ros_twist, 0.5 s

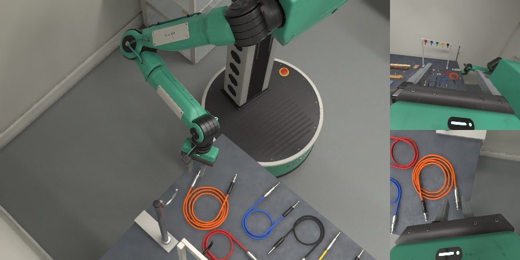R 232 -555 85, 18 -29 -94, -86 -51 -1, 30. L 423 81 604, 1 -99 -13, -100 -1 3, 110. Camera 738 -921 1809, -33 24 -91, 60 80 -1

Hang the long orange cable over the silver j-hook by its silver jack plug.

right_twist: {linear: {x: -0.003, y: -0.001, z: -0.041}, angular: {x: -0.01, y: 0.00, z: -0.06}}
right_gripper: {position: 0.026}
left_twist: {linear: {x: 0.000, y: 0.000, z: 0.000}, angular: {x: 0.00, y: 0.00, z: 0.00}}
left_gripper: {position: 0.110}
